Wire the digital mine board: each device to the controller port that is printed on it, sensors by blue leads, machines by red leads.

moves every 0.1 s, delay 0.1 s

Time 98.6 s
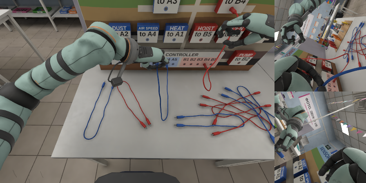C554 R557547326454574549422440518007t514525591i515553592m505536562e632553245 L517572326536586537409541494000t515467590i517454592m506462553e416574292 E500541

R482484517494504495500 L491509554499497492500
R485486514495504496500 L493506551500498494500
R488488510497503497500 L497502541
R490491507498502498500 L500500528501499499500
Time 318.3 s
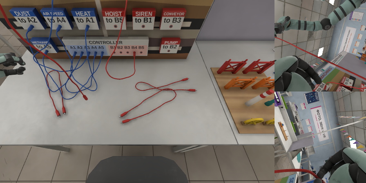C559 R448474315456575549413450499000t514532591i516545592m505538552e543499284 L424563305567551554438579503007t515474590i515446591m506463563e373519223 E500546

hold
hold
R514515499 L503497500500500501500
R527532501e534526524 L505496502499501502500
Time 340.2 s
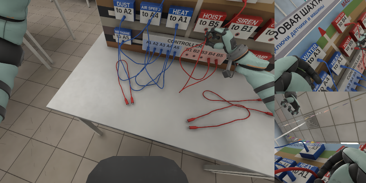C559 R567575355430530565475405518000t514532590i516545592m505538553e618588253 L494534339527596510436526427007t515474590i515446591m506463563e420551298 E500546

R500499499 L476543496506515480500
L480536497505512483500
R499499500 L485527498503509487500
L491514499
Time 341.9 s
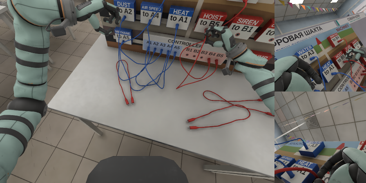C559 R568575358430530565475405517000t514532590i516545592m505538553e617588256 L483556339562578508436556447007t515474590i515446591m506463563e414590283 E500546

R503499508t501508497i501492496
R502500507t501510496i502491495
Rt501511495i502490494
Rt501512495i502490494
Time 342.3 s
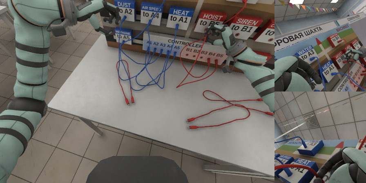C559 R569575361430530565475405517000t515532590i516545592m505538553e617587259 L483556339562578508436556447007t515474590i515446591m506463563e414590284 E500546

Rt501512494i502489493
hold
L500499500
hold
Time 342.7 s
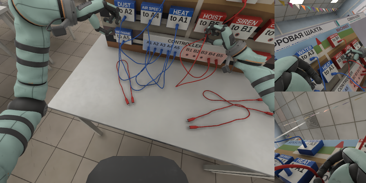C559 R569575361430530565475405517000t516532589i517545591m505538553e617587260 L483556339562578508436556447007t515474590i515446591m506463563e414590284 E500546

hold
R502499505
R502499506
hold
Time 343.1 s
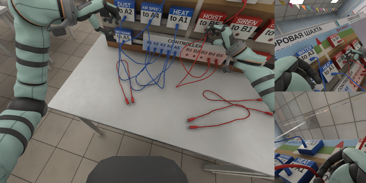C559 R569575361430530565475405517000t516532589i517544591m505538553e617587260 L483556339562578508436556447007t515474590i515446591m506463563e414590284 E500546

hold
R501499501
R500499496
R499499495
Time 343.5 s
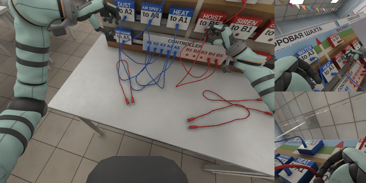C559 R569575361430530565475405517000t516532589i517544591m505538553e617587260 L483556339562578508436556447007t515474590i515446591m506463563e414590284 E500546

hold
Rt501511495i501490494
Rt501509496i501491495
Rt500506498i500494497
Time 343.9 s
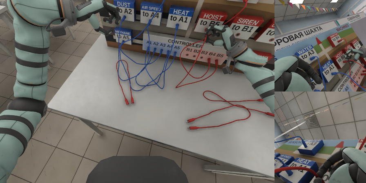C559 R569575359430530565475405518000t515532590i517545592m505538553e617587257 L483556338562578508436556447007t515474590i515446591m506463563e414590283 E500546

hold
Rt501505498i501495497
Rt501501499i500499498m500499502
Rt501496500i500505499m500499506
Rt501494500i499508499
Rt500494500i499507500m500500504
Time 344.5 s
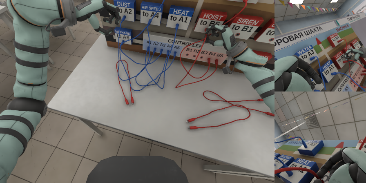C559 R569575359430530565475405518000t514530591i515548592m505536557e617587257 L483556338562578508436556447007t515474590i515446591m506463563e414590283 E500546

hold
Rt500499500i500501500m500500502
Rm500500504
R502497495m500500503 L494499496502501501500
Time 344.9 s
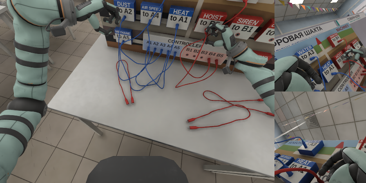C559 R569575359430530565475405518007t514525591i515553592m505536560e617587257 L483556338562578508436556447007t515474590i515446591m506463563e414590283 E500546

R507494485500500499500 L481500487508502502500
R513490472500499498500 L466501478513503503500
R516487461500498497500 L455503472516504503500
R515486455500497496500 L450504469519504502500
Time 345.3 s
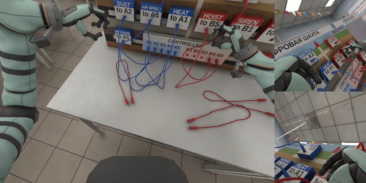C559 R573572351431532565473405518007t515526591i515553592m505536562e621586250 L473557332560578518433561458007t515474590i515446591m506463563e407592278 E500546

R511486452500496493500 L448505468519503501500e476519458
R507487451500494490500 L448505469518503499500e482520457
R504488450501492489500 L447506469518503498500e486519456
R501489450503491488500 L447506469518502497500
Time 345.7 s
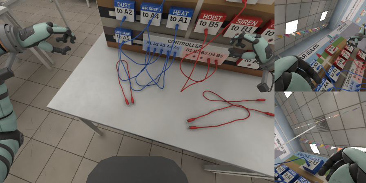C559 R578567327431542559458410515007t515526591i515553592m505536562e633572229 L447560318561569539432571482007t515474590i515446591m506463563e395603255 E500546

R497489450506490486500 L447506469517502496500
R496490454507490486500e504481471 L451505472515502495500
R497492463506492489500 L459504477512501495500
R498494474505494493500 L471503483508500496500
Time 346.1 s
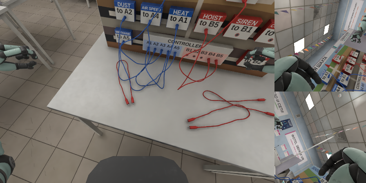C559 R577564310433550555442419502007t515526591i515553592m505536562e635564218 L428562308566555552436577499007t515474590i515446591m506463563e394607242 E500546

R499496488 L486501492
R500498497
R501499499
hold
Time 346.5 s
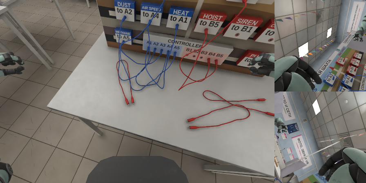C559 R577563305433551554438421497007t515526591i515553592m505536562e635563213 L423563305567551554438579503007t515474590i515446591m506463563e393609236 E500546

hold
hold
L500499498
R500498499 L501499498
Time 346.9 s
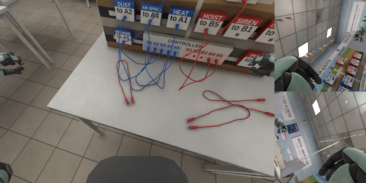C559 R577563305433551554439421497007t515526591i515553592m505536562e635563213 L423563305567551554438579503007t515474590i515446591m506463563e393609236 E500546

hold
hold
hold
B501499496
B502496487
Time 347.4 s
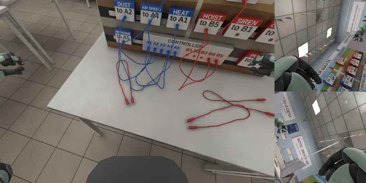C559 R577563305433551554439421497007t515526591i515553592m505536562e635563213 L423563305567551554438579503007t515474590i515446591m506463563e393609236 E500546

R501499499 B503492476
B504489465
B506486456
B507483447
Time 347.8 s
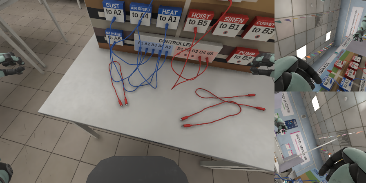C559 R577563305433551554438421497007t515526591i515553592m505536562e636563211 L423563305567551554438579503007t515474590i515446591m506463563e395609238 E500546

B508481440
B508479433
B509477428
B509476426
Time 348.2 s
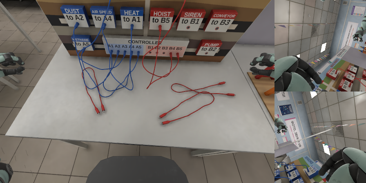C559 R577563305433551554438421497007t515526591i515553592m505536562e635563213 L423563305567551554438579503007t515474590i515446591m506463563e394609236 E500546

B509475424
B509475424
B509476425
B509477428
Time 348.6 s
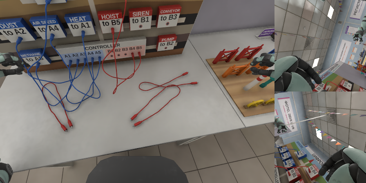C559 R577563305433551554439421497007t515526591i515553592m505536562e636563209 L423563304567551554438579503007t515474590i515446591m506463563e395609239 E500546

B508479433
B507481439
B507483447
B506486455
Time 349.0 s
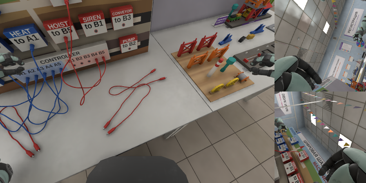C559 R577563305433550554439421497007t515526591i515553592m505536562e636563211 L423563304567551554438578503007t515474590i515446591m506463563e394609238 E500546

B505489464
B503492475
B502495486
hold
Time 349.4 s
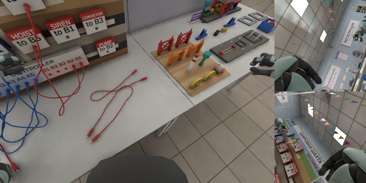C559 R577563305433550554439421497007t515526591i515553592m505536562e634563213 L423563304567551554438578503007t515474590i515446591m506463563e393609235 E500546

hold
hold
hold
hold
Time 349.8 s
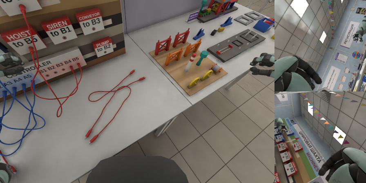C559 R577563305433551554439421497007t515526591i515553592m505536562e635563213 L423563305567551554438579503007t515474590i515446591m506463563e393609236 E500546

L514498489500502502500
L530498480500504505500
L543501480500507509500
L553504485501511512500e501498512
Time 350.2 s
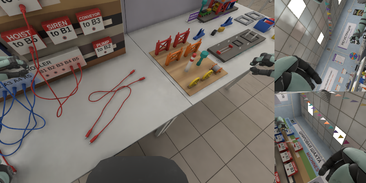C559 R577563305433551554439421497007t515526591i515553592m505536562e635563213 L430563300567553552435576505007t515474590i515446591m506463563e394610234 E500546

L558508494502513515500e500493525
L558512503502514517500e498487535
L556514512503515517500
L553516519504515517500
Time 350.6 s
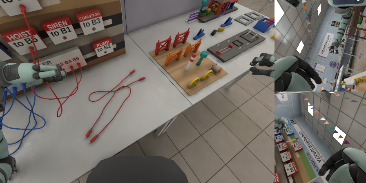C559 R577563305433551554439421497007t515526591i515553592m505536562e635563213 L454567298562567542422560519007t515474590i515446591m506463563e394607244 E500546

L549519525505515518500
L545521531506514517500
L540523537507514516500e522475549
L535525541508513515500e526475544
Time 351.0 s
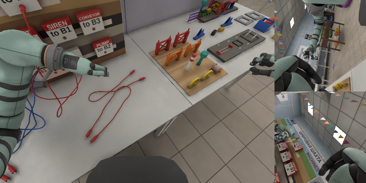C559 R577563305433551554439421497007t515526591i515553592m505536562e635563213 L478578311550580533417533544007t515474590i515446591m506463563e400593272 E500546

L528526544508511514500e526475538
L521528546508510513500e527476533
L514531547507509510500
L507533546507507508500
